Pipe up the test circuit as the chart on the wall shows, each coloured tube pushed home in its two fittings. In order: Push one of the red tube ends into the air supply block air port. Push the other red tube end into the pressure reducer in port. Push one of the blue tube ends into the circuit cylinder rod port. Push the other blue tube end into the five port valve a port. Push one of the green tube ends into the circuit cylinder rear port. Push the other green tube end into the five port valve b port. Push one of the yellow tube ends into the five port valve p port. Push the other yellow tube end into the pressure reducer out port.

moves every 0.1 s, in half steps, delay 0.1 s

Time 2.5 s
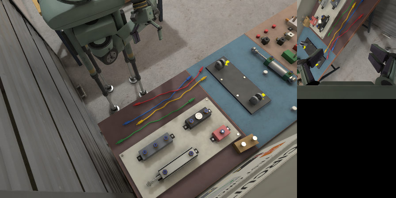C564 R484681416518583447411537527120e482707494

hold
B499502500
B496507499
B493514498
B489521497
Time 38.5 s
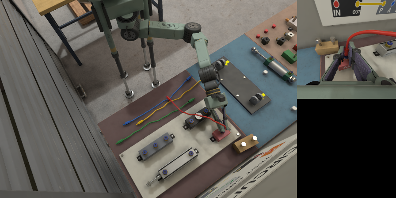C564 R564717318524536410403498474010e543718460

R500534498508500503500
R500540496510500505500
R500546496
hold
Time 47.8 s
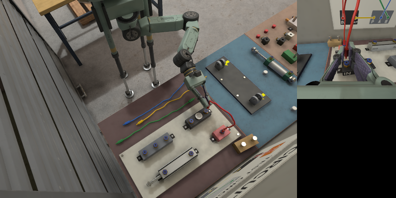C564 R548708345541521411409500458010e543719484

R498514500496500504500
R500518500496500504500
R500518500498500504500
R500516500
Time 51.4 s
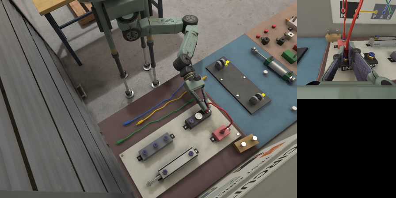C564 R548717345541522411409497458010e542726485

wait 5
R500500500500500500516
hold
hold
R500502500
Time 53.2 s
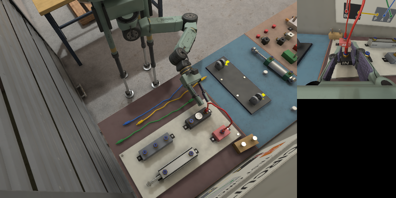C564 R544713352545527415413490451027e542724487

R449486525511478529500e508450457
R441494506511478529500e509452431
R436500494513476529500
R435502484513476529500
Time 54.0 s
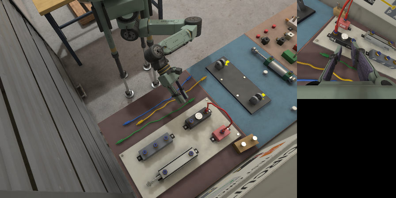C564 R518711352551562440446468422027e542703455

R435506482511478527500e472426435
R433504481511476529500e467416445
R433504481511476529500e463422448
R435504484511478529500e465452444
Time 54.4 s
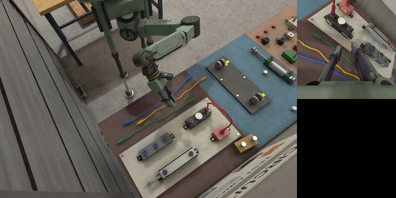C564 R506712349547574452464466413027e537692445

R435504484511478529500e468480439
R433506481511478531500e465472446
R433506481511478529500e463470450
R433504481511478529500e465484448
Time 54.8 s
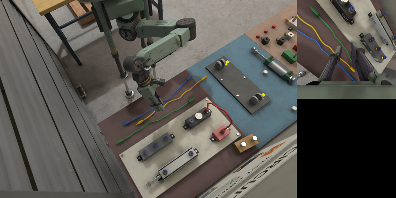C564 R491713345535588467489469406026e528681431

R433506481511478529500
R435506482509478529500
R435506484509476529500
R435510484511476529500
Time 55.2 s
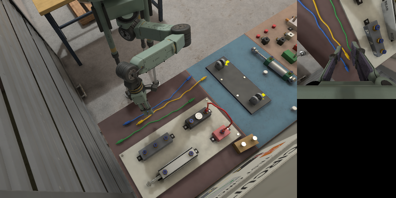C564 R476714341520596479511476404027e521682420

R437516482511478529500e471506463
R437522482509478529500e476500474
R439522484509478529500e480506476
R445526487509480527500e486522475
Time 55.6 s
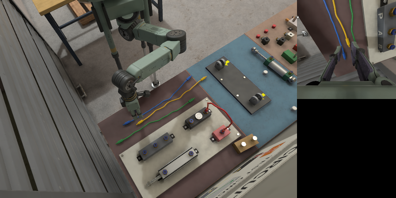C564 R465718338505599487529487405026e516683414

R451528485510482525500
R463524488508484521500
R473518493505488515500
R484510496501494508500
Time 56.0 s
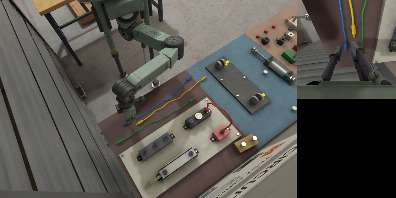C564 R456723335489599493542499409026e514688409

hold
hold
hold
R500512500500498500500
R500526500
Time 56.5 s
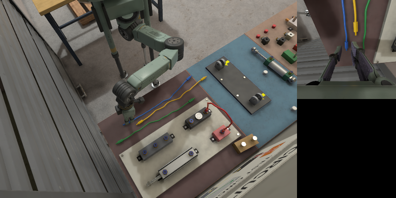C564 R454724335487599493543500410026e514689408

R500538500500498500500
R500540500
R498538500500498500500
R498532500
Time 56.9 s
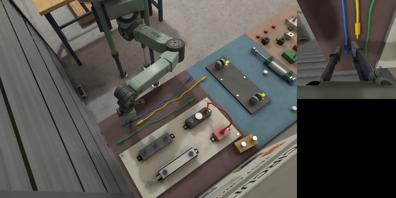C564 R454733335487599493545500411026e515693409

R500520500
hold
hold
R500500500500500500473
hold
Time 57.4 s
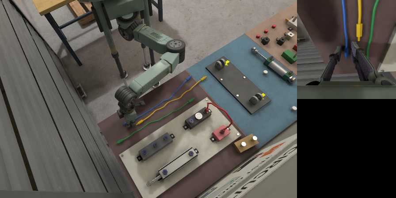C564 R454735335487599493545500411026e516694409

hold
hold
hold
hold
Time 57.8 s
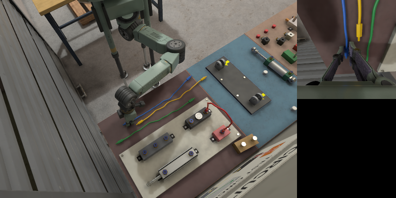C564 R454735335487599493545500411011e516694409

hold
hold
hold
hold
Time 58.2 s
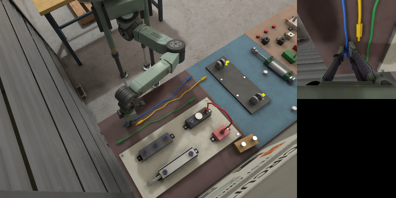C564 R454735335487599493545500411010e516694409

hold
hold
R502484500497500494500
R502464498491500487500
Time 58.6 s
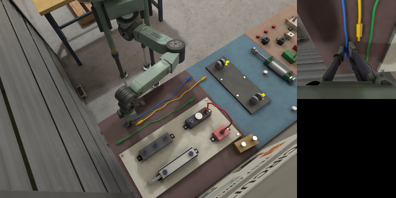C564 R454735335487599493545500411010e516694409

R502442498488502481500
R506426499484502474500
R508416497481502470500e473434505
R508412497479502468500
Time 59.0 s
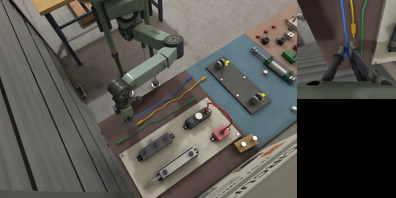C564 R455722335503599483543484411010e511681410

R509412495479502466500
R511412495479502466500
R511412495479502466500e469446511
R513416495479502466500e474466501
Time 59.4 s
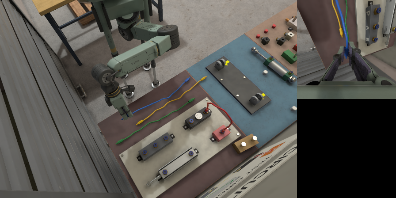C564 R457703334526591469535461415010e505668413

R513416493479502466500e476476498
R513420493479502466500e478482498
R515418493479504466500e477474506
R515420493479502466500e481472508
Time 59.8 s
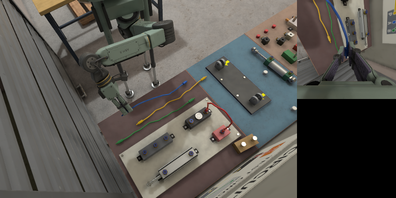C564 R460686332546577455521442422010e500663413

R515418493479502466500e484480502
R515420495479502466500e488492497
R515422493479502464500e492498497
R515422493477502466500e494500497
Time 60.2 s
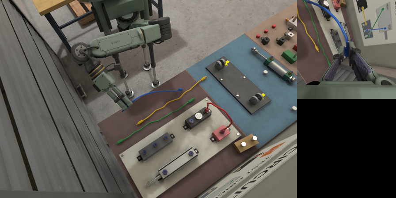C564 R462671331559559446506429430010e498660413

R515420493477504466500e496500498
R513424491479502466500e498500498
R510446485479502466500e498502496
R502472476481502468500e499506494
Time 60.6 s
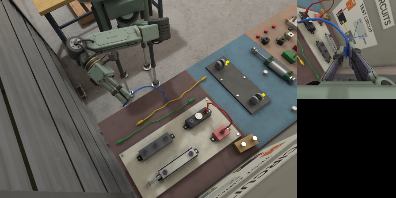C564 R466652330571531436484419443010e497660412

R500524458492502477500
R502566440503502486500
R509584427511502489500
R518582419515502489500
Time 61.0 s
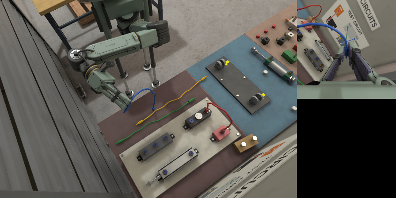C564 R466659320574518435471421446010e495665407

R524576422517502488500
R530576423520502484500
R536580423526502480500
R539576425528502479500
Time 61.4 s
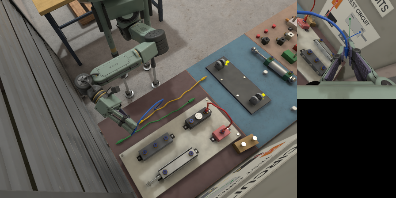C564 R471675303575518437463432436010e492673401

R541572432528502477500
R542566438530502477500
R544560444531502475500
R545556450531502475500
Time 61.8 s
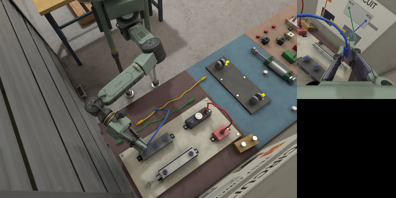C564 R480690289578518441453455424010e488679395

R542552456531502475500
R542548458530500477500
R540546462530500479500e473516483
R538540465526502480500
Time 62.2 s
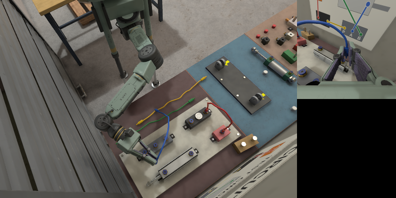C564 R489700280582516445447481417010e484685391

R531532473522502482500
R522526480517502488500
R513514489
hold
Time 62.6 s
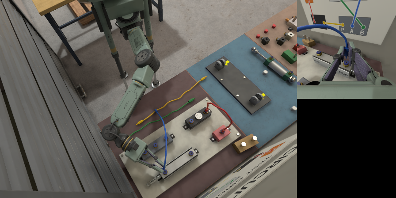C564 R495707274583515446445500416010e481688389

R500500500500500500500
hold
hold
hold
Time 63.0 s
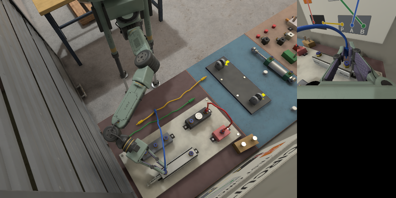C564 R495707274583515446445500416010e481688389

R498506500
R498512500498500500500
R498516498
R498518498
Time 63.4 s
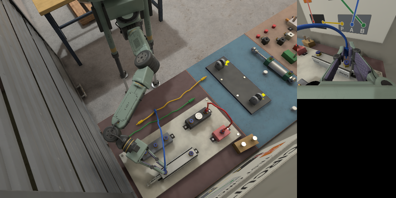C564 R495709274583514446445499416010e481689389

R498516500500500502500
R500512500
R502510500
R500510500
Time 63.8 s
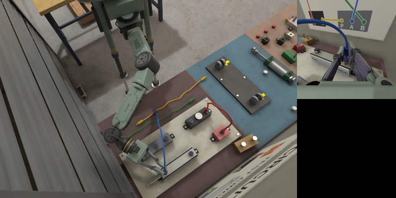C564 R495712274583515446446498416010e481690389

R500510500
R500510500
R500512500
R498512500
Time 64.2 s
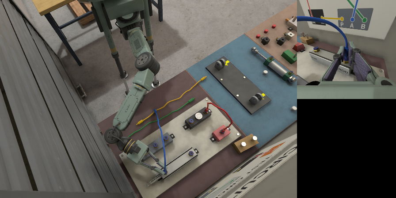C564 R495713274583514446446498416010e481691388

hold
hold
R500516500
R500522500
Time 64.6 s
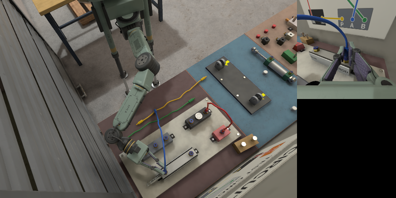C564 R495714274583514446446498416010e481692388

R500526498
R500528498506500505500
R502534498505500507500
R502538498
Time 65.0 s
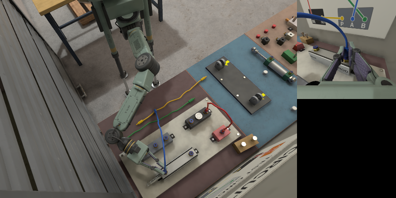C564 R495715274583513446445498416010e481693388

R502538498507500507500
hold
hold
hold
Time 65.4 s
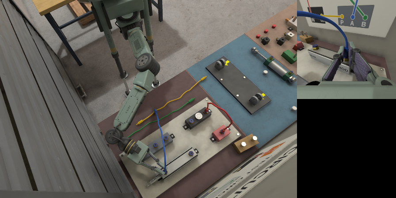C564 R495716274583514446445498416010e482693388

R500520498506500505500
R500512498504500502500
R500504498
R500498500502500500500
R500496500
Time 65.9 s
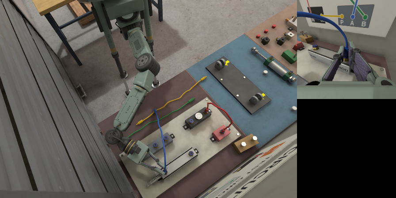C564 R495716274583514446446498416010e482693388

R500494500
hold
hold
R500500500
hold
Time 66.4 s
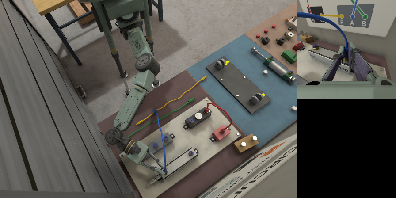C564 R495716274583515446446498416010e482692388

hold
hold
R500500500500500500500
hold
hold
hold
R500500500500500500516
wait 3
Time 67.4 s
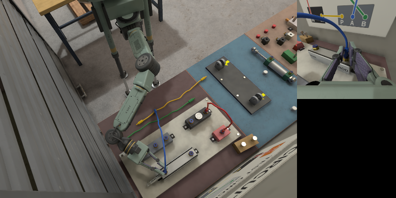C564 R495716274583515446446498416021e482692388

hold
hold
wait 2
R483494510
R461486524504502500500
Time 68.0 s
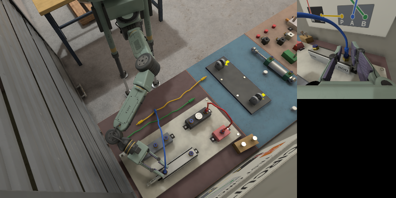C564 R495716274583515446446499416026e482692388

R440480538508504503500
R429480547511504507500
R416484554517506510500
R410486559523510512500
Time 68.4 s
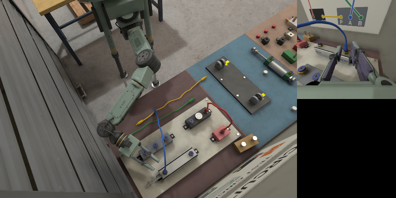C564 R481712283580521444443502418026e483685391

R408488559528512517500
R410488559532512517500
R420492562532512517500
R437494568532514519500
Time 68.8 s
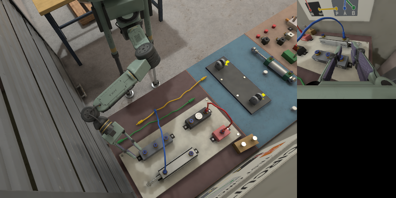C564 R462709295572540443435511425026e483678394

R474500580534514519500
R508504587534514519500
R535508592534512519500
R549510595534512519500
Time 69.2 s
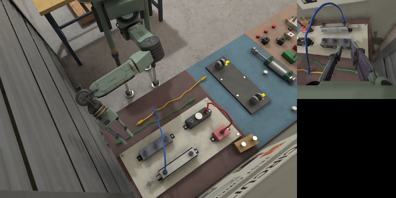C564 R458710312559562448425518436026e495674402

R555510596534514517500
R557512598534514517500
R557514594534514519500
R558520588534512519500
